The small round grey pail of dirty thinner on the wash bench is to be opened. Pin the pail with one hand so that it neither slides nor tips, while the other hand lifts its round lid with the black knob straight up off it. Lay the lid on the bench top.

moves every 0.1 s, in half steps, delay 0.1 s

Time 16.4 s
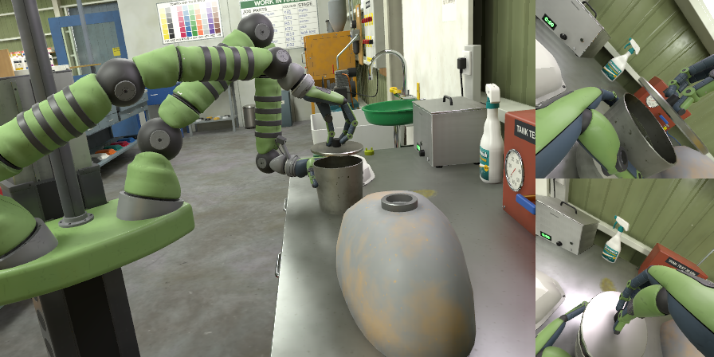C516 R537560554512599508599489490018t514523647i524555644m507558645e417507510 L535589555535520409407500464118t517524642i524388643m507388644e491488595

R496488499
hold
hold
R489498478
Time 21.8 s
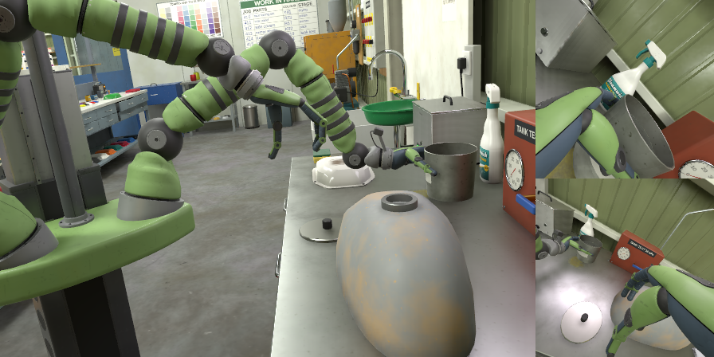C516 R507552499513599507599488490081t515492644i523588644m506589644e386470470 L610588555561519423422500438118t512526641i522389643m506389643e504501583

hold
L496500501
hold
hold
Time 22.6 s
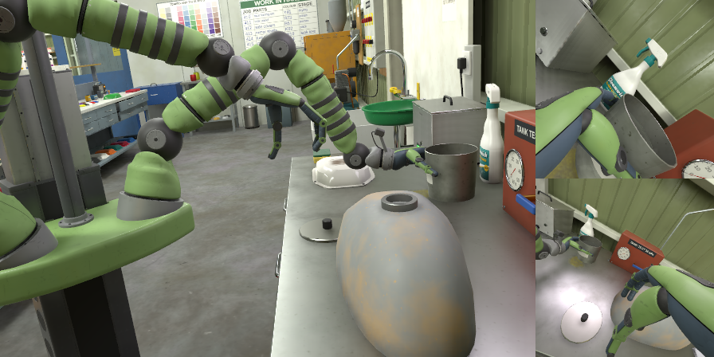C516 R507552499513599507599488490081t515492644i523588644m506589644e387470470 L610589556561520424422500437118t515527641i523389642m507389643e504502582

Lt500522483i499480487m500481487
R496496499 Lt500512490i500487492m500491494
Li500495497
hold
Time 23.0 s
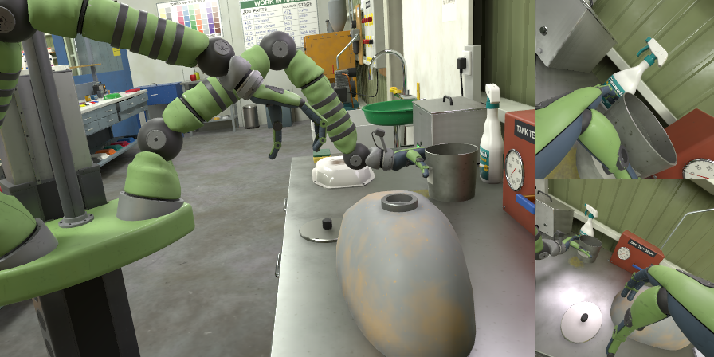C516 R507552499513599507599488490081t515492644i523588644m506589644e387470470 L610590555561521424422500437118t515549626i523368628m507367628e504502582

hold
hold
L498494500
hold
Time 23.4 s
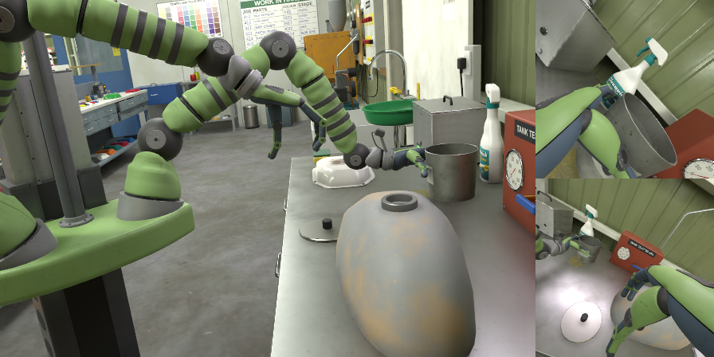C516 R507552499513599507599488490081t515492644i523588644m506589644e387470470 L610590555561521424422500437118t515550625i523367627m507366628e504502582

hold
L496494501
L493492506
L485492514
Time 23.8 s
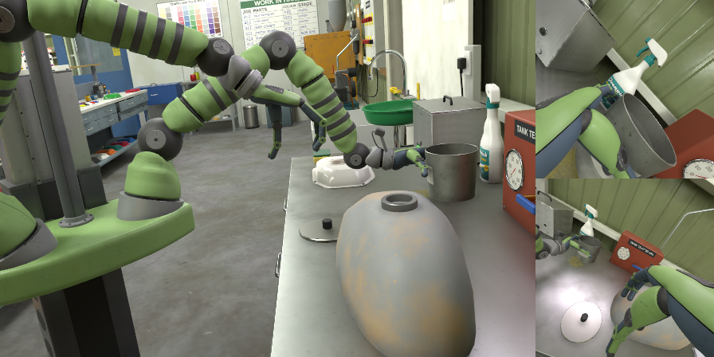C516 R507552499513599507599488490081t515492644i523588644m506589644e387470470 L610589556561521424422500437118t515550625i523367627m507366628e504502582

L477488526
L468484538
L460474550
L454462560
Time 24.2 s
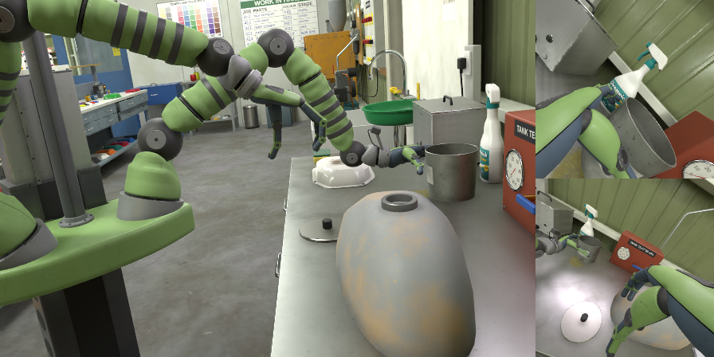C516 R507552499513599507599488490081t515492644i523588644m506589644e387470470 L607588559561521424422500437118t515550625i523367627m507366628e503499584

L453450562
L454440560
L459440553
L465444545
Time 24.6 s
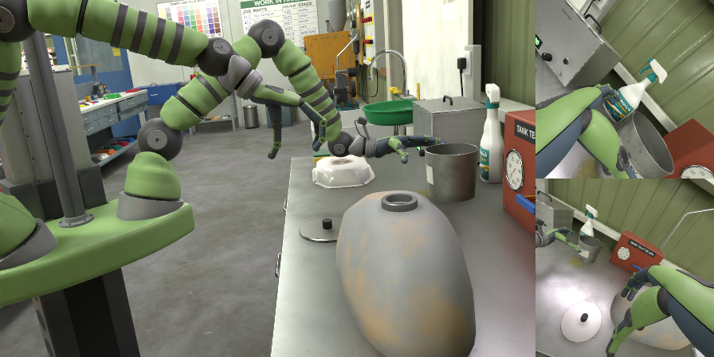C516 R507552499513599507599488490081t515492644i523588644m506589644e387470469 L600581569562521424422500437118t515550625i523367627m507366628e497492588

L474456531
hold
hold
hold
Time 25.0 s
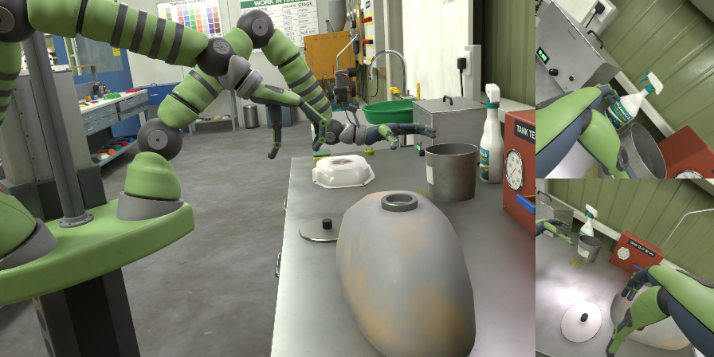C516 R507552499513599507599488490081t515492644i523588644m506589644e387470469 L595573575561521424422500437118t515550625i523367627m507366628e491486590

hold
hold
R496498501
hold
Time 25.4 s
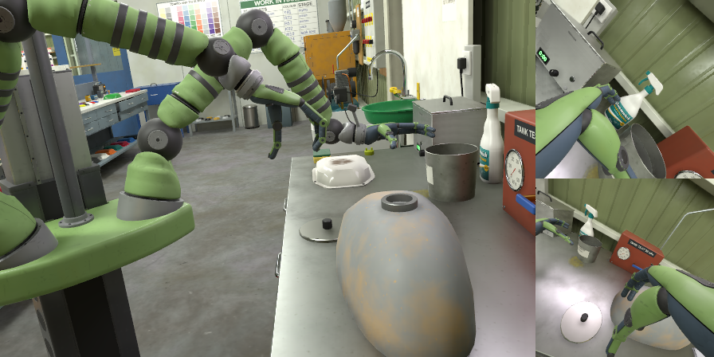C516 R507552499513599507599488490081t515492644i523588644m506589644e387470469 L595573575561521424422500437118t515550625i523367627m507366628e491486590

hold
hold
hold
hold
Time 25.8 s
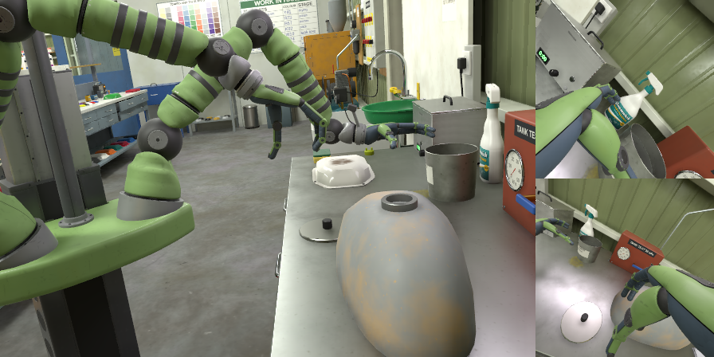C516 R507552499513599507599488490081t515492644i523588644m506589644e387470470 L595573575561521424422500437118t515550625i523367627m507366628e491486590

hold
hold
hold
hold
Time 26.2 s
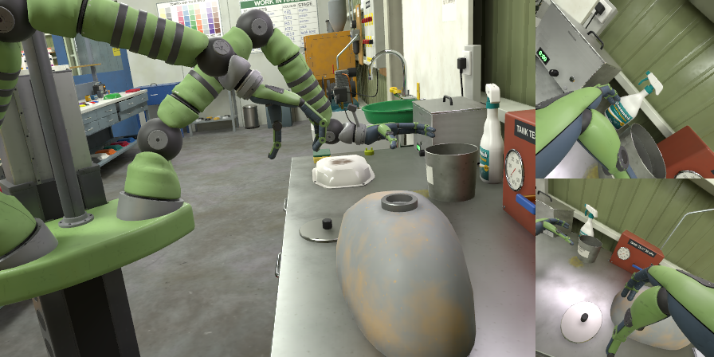C516 R507552499513599507599488490081t515492644i523588644m506589644e387470470 L595573575561521424422500437118t515550625i523367627m507366628e491486590

hold
hold
hold
hold
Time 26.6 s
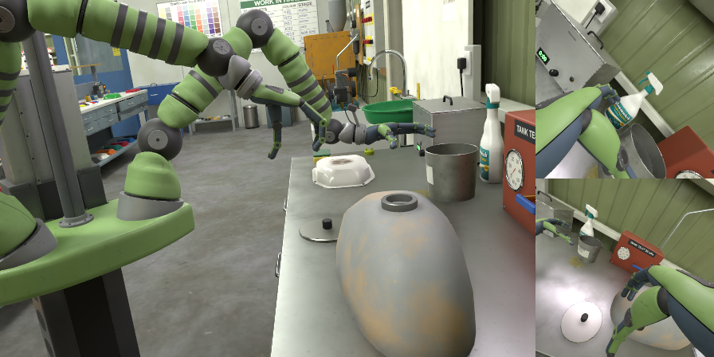C516 R507552499513599507599488490081t515492644i523588644m506589644e387470470 L595573575561521424422500437118t515550625i523367627m507366628e491486590

done
